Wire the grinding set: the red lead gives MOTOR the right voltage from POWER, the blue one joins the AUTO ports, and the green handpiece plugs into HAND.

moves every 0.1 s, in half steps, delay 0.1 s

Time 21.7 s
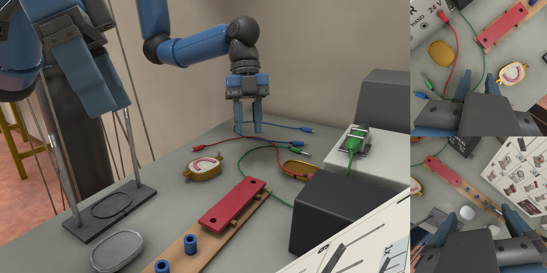C525 R472524327537591479513473405094e404523380 L521564394498591458400500505032e463523471

L470500538500538500500
L470500538500536500500
L470500540500536500500
L470500540500538500500
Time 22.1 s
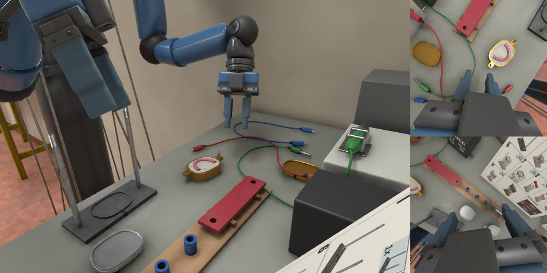C525 R471524327537591479513473405094e404523380 L515564403486591460406500533032e459523474

L469502540500538500500
L469500540500536502500
L470500540500536502500
L468506538502538500500
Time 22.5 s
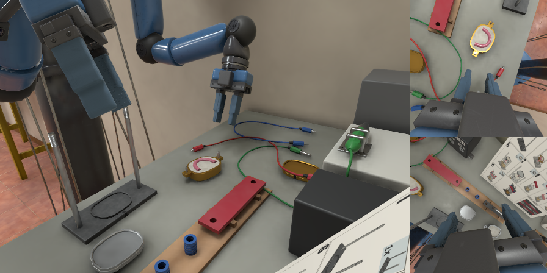C525 R471524327537591479513473405094e404523380 L508564412475590465419500559032e456523475

L466512536502538500500
L463524531500536500500
L460538523500530500500
L467544510500518500500
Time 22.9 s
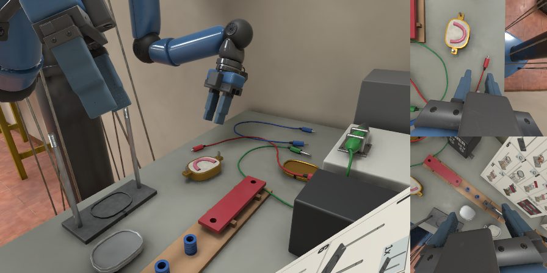C525 R472524327537591479513473405094e404523380 L500568419467590474439500579032e452523478

L480540498
L489524495500502500500
L498508496
hold
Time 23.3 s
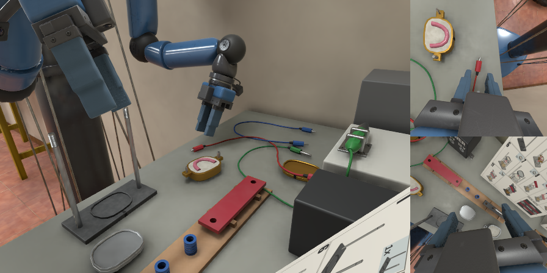C525 R471524327537591479513473405094e404523380 L496575419465590476443500582032e451522479

hold
hold
hold
L493516495502498500491
L487532490
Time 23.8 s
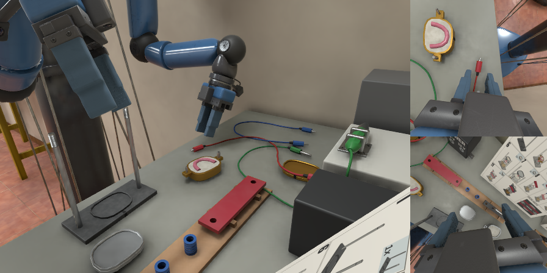C525 R471524327537591479513473405094e404523380 L496576419465591476443500582032e451522479

L485536490500500498500
L489530491
L491524495
L494516497
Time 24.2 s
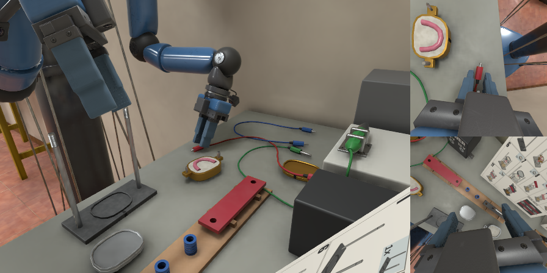C525 R471524327537591479513473405094e404523380 L493583417466591476443500582023e451522480

L496508498
hold
hold
L500500500500500500477
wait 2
L500498500
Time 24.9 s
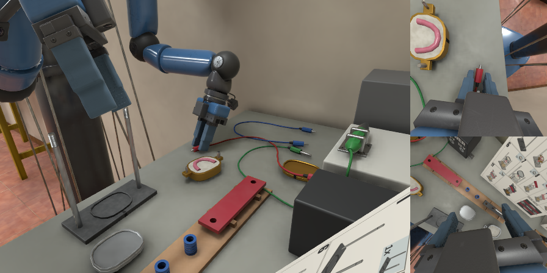C525 R471524327537591479513473405094e404523380 L493585417466591476443500582023e451522481

hold
hold
hold
hold
L500468500500494500500
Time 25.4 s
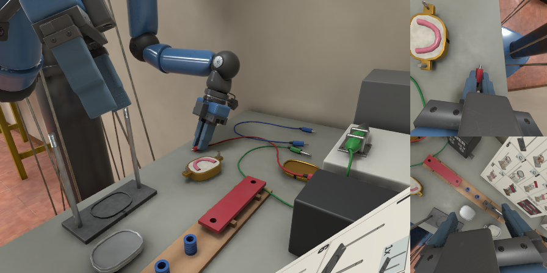C525 R471524327537591479513473405094e404523380 L493584417466591476443500582014e451522481

L500434500500488500500
L500412498500484500500
L502402496500482502500
L510410483500474502500
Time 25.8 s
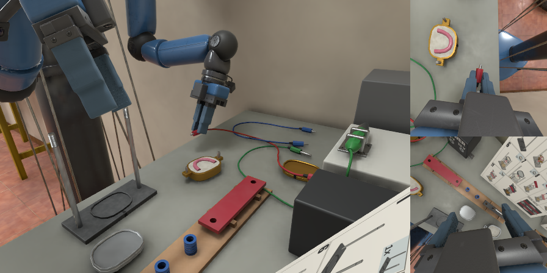C525 R471524327537591479513473405094e404523380 L493566416469591472434501575014e449522482

L518428466500466502500
L523456455500464500500
L526480449500462500500
L528494444500462500500
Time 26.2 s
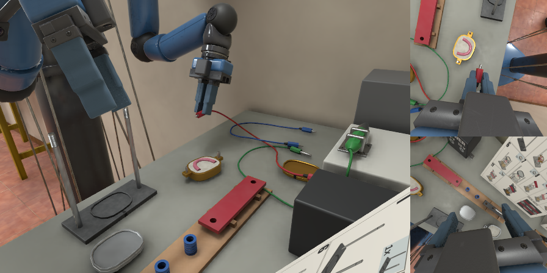C525 R471524327537591479513473405094e404523380 L497556408476591466418500557014e452522480

L530498444500462500500
L530498446498462500500
L530500446498462500500
L530500446500462500500
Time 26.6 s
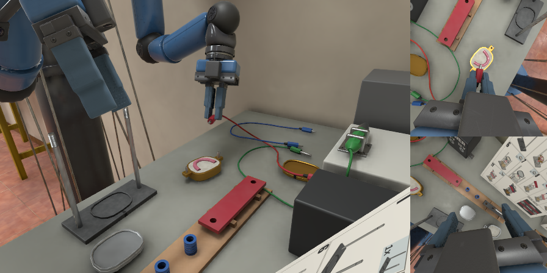C525 R471524327537591479513473405094e404523380 L503556396487591460405500531014e458523476

L530498446500462500500
L528498446500462500500
L528498446500462498500
L530498448500462498500
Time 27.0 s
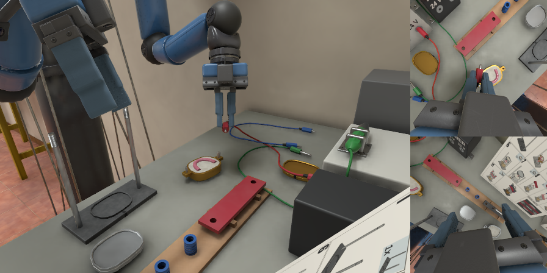C525 R472524327537591479513473405094e404523380 L511556382501591459400500498014e464523468

L530500448500462500500
L528500448500462500500
L528498448500462500500
L530498448498462500500
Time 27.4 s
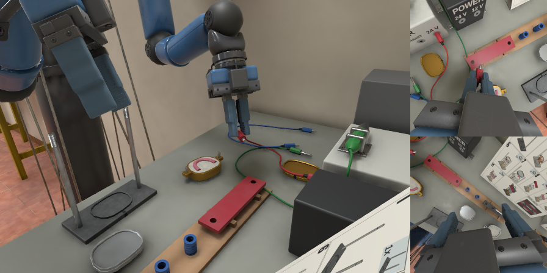C525 R471524327537591479513473405094e404523380 L517556370513591461405500469014e469522459

L530500448500462500500
L528502450500462500500
L528504450500462500500
L533518452500462500500
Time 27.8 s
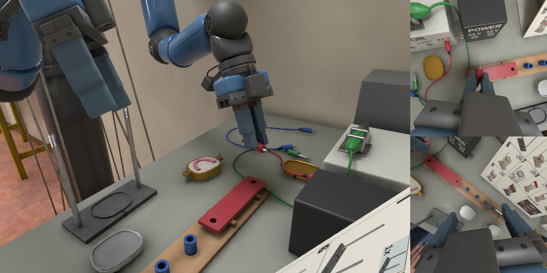C525 R471524327537591479513473405094e404523380 L524557359523591466418500443014e474519448

L537536453500464500500
L536560462498470498500
L533574470498474498500
L526564481500482500500
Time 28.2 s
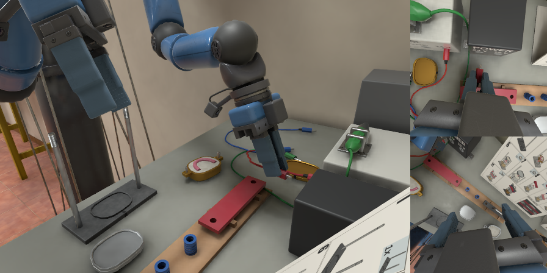C525 R471524327537591479513473405094e404523380 L531569350531591473434500425014e478514438

L517544490500490500500
L508524497500494500500
hold
hold
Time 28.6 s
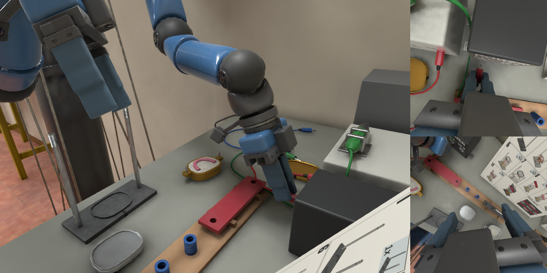C525 R472524327537591479513473405094e404523380 L534575348533591475439500421014e480513434

hold
hold
L506500497
L509500493
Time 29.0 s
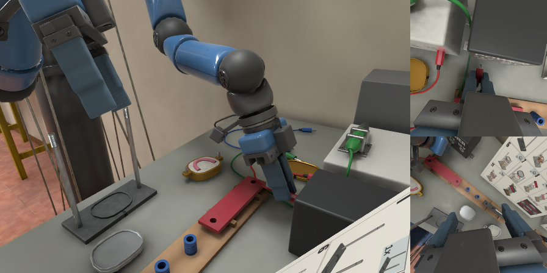C525 R471524327537591479513473405094e404523380 L534575348533591475438500421014e480512434

L511500491
L511498491
L511498491498500498500
L513498490
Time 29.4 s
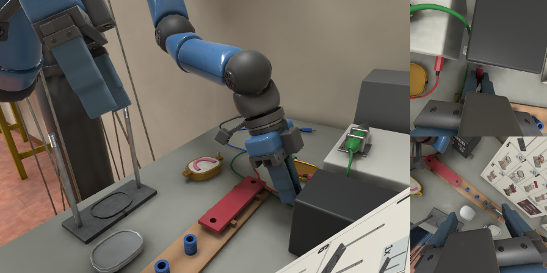C525 R471524327537591479513473405094e404523380 L536575346533591475438500421014e481511432

L518496486498500496500
L526496481496500497500
L528496481495500495500
L530494478
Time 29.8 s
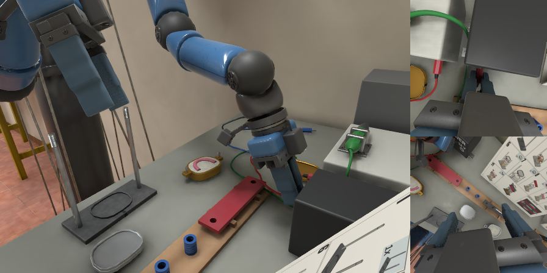C525 R471524328537590479513472405094e404523380 L538575345533591474438500422014e483509430

L526494481
hold
hold
hold
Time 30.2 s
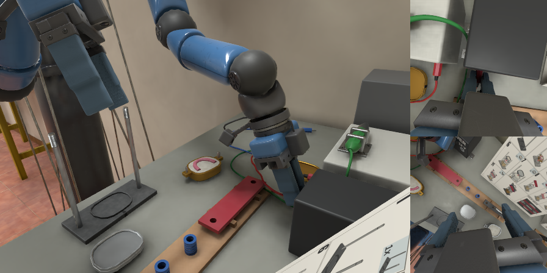C525 R470523328537590479513472405094e404523380 L538575345532591475438500422014e483509429

L519496488
L509496495496498497500
L504498500498498498500
L498498504
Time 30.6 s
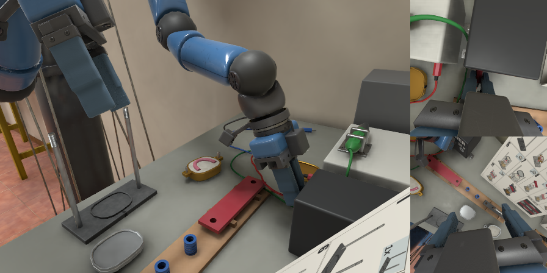C525 R472524327537591479513473405094e404523379 L538575345532591474438500422014e483510430

L497498504500498500500
hold
L497498504500500500500
hold
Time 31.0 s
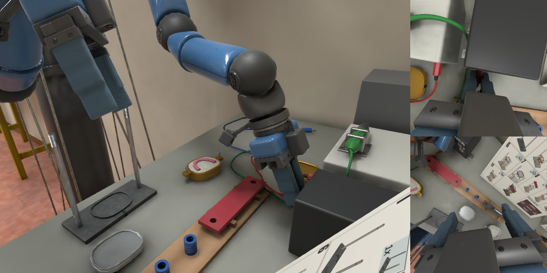C525 R472524327537591479513473405094e404523379 L538575345533591474438500421014e482510431

hold
L497498504500500500518
hold
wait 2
L497498504
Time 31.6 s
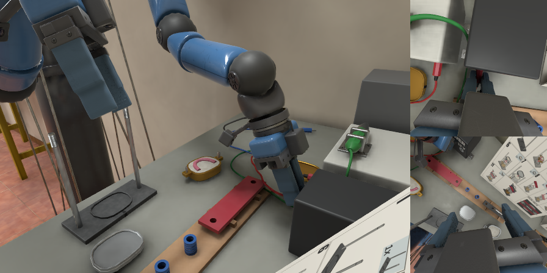C525 R472524327537591479513473405094e404523380 L537575345533591474438500422026e482510431

hold
L498496502
L487478512500498500500
L475458527500496500500
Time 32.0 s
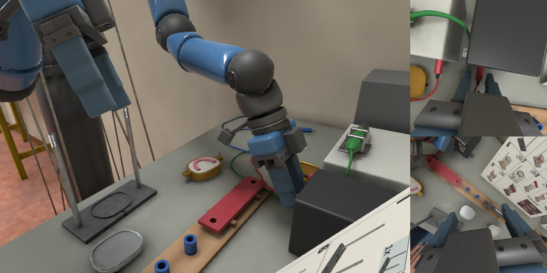C525 R471524327537591479513473405094e404523380 L537574346533591474438500421032e481512433

L474450553502484500500
L483456575502472502500
L496472581500466502500
L507488580500464502500
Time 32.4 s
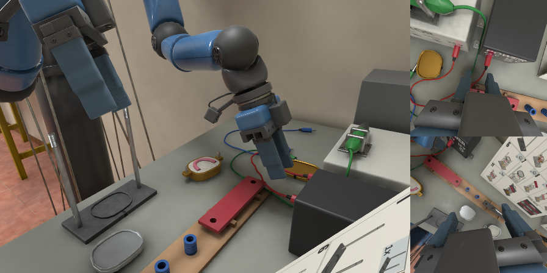C525 R471524327537591479513473405094e404523380 L532564359535591479450500413032e476517443

L515498575502462502500
L517502573502462502500
L515500573502462502500
L513500573500462502500
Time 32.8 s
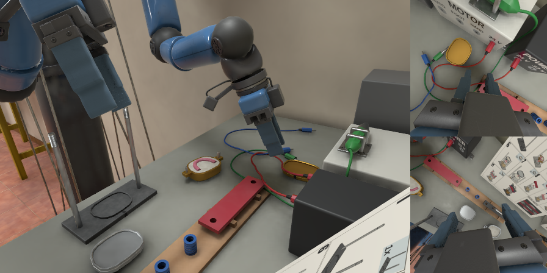C525 R472524327537591479513473405094e404523380 L535564375538592490477500403032e473520451

L513500573500462502500
L513500573502464502500
L515502573502464500500
L515508573500464500500
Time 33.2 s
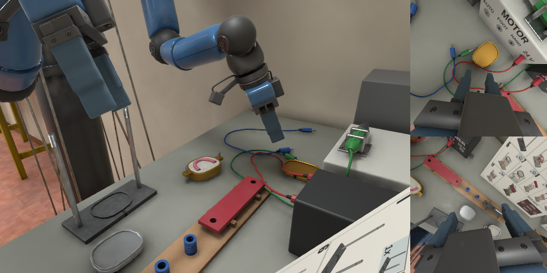C525 R471524327537591479513473405094e404523380 L539564391538592502505500400032e472521457

L520524568500466502500
L525540559500472502500
L523546538500484500500
L518542518500494500500
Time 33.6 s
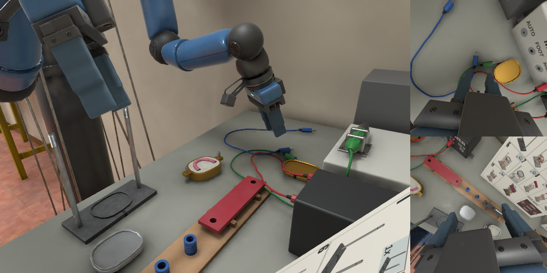C525 R471524327537591479513473405094e404523380 L543570405536593510528500404032e471522460

L509524505
L502506500
hold
hold
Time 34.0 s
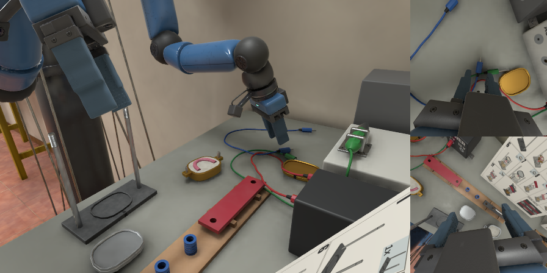C525 R472524327537591479513473405094e404523380 L545575407536593511530500404032e472522460

hold
L513500505500500502491
L523502509
L523512509
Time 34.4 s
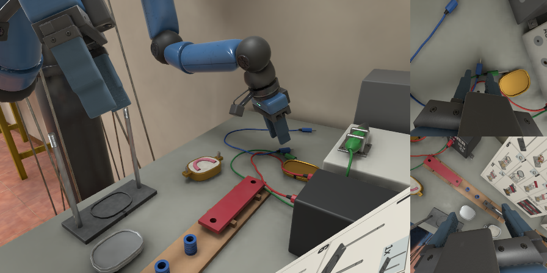C525 R471524327537591479513473405094e404523380 L548575407535593511530500404026e473521460

L517522506
L513528505
L511528505
L500524502
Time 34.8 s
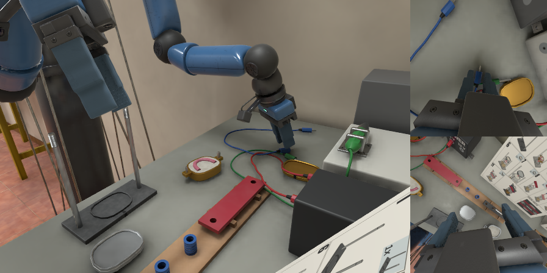C525 R471524327537591479513473405094e404523380 L551581409535593511530500404023e475521459

L490520501
L486512500
L486506500
L490502499
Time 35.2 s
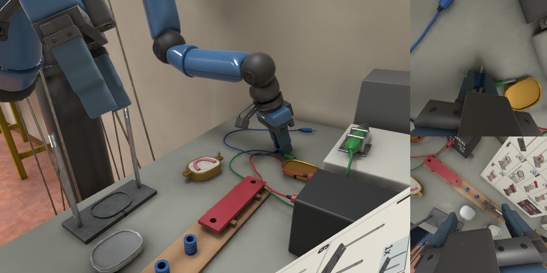C525 R471524327537591479513473405094e404523380 L549584409535593511530500404023e473521460

hold
hold
L500500502500500502477
hold
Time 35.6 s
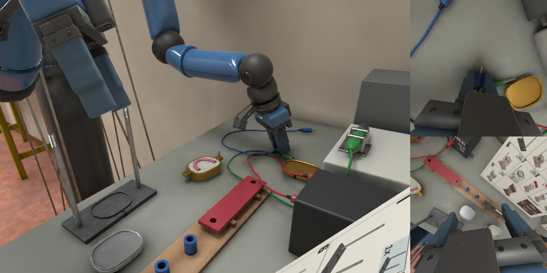C525 R471524327537591479513473405094e404523380 L548584409535593511530500404023e473521460

L500500500
hold
hold
hold
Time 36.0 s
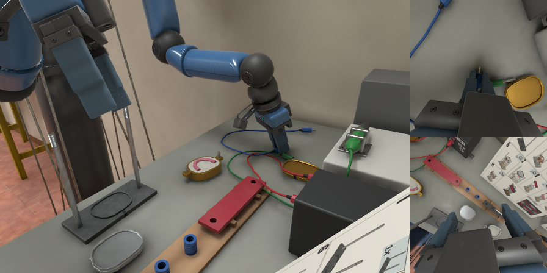C525 R471524327537591479513473405094e404523380 L548584409534593511530500404014e473521460

hold
hold
L511498505
L521496508500500500510
L523500507
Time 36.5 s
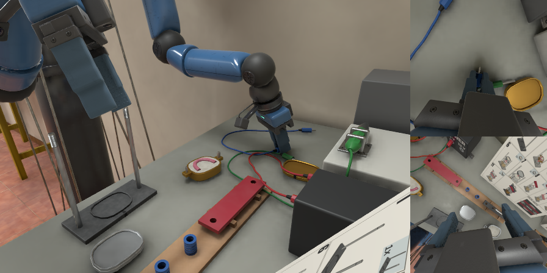C525 R471524327537591479513473405094e404523380 L551584409534593511530500405014e474521459

L521502506
L513502505
hold
L500500500
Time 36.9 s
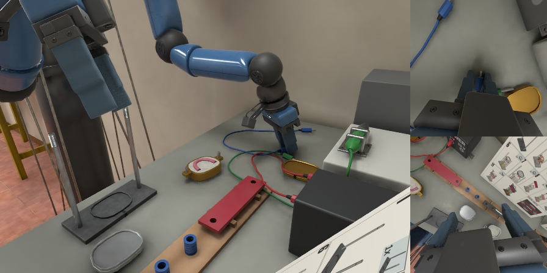C525 R472524327537591479513473405094e404523380 L553584410534593511530500404024e476521459

L500498500
hold
hold
hold
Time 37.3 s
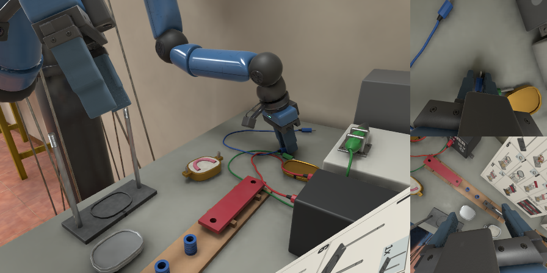C525 R471524327537591479513473405094e404523380 L553584410534593511530500404024e476521459

L500500496
L497500492
L489498491500498500500
L483498492500496500500
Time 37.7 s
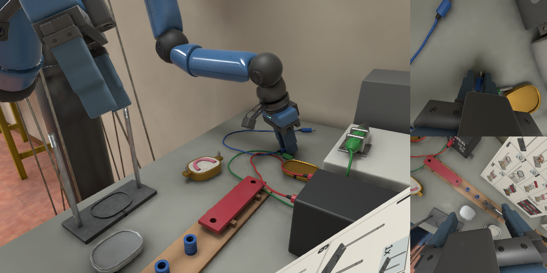C525 R472524327537591479513473405094e404523380 L552584409534593511530500405024e476521458

L481500494
L483500496498498500500
L490500497
L498502498500498500500
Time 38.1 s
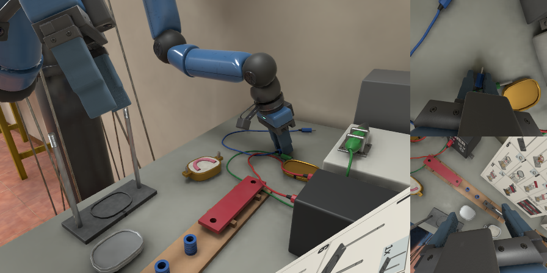C525 R471524327537591479513473405094e404523380 L549584408534593511532500405024e474521459

hold
L500500500
L500500500500500500477
hold
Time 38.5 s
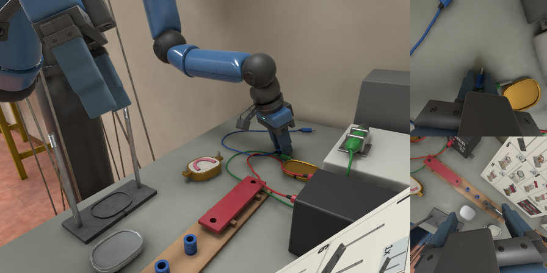C525 R472524327537591479513473405094e404523380 L549584408534593511533500405024e474521459

hold
hold
hold
hold
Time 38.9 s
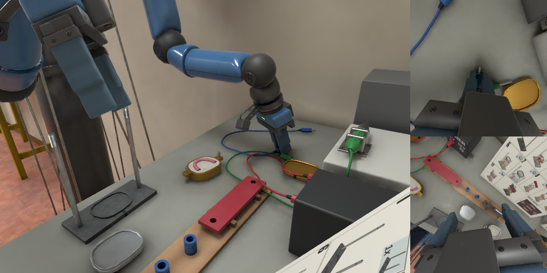C525 R471524327537591479513473405094e404523380 L549584408534593511533500405013e474521459

L502498500500502500500
L512496501500508500500
L524496501500514500500
L532496502500520500500
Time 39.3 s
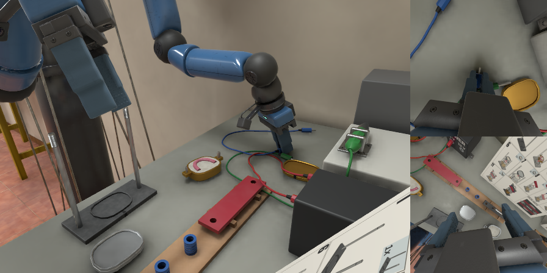C525 R471524327537591479513473405094e404523380 L551584408535593510529500404013e475521459

L537496504500522500500
L537500504500522500500
L535502504500520500500
L529504503500518500500
